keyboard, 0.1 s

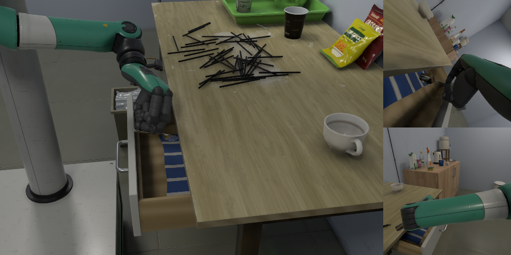R -95 526 747, -10 81 -58, 61 -41 -68, 0, tips 24 46 133, 28 65 135, 9 55 83. Camera 1255, 0 56 83, 100 0 0

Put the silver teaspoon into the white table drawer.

> d5 f5 w1 i1 e2 l3
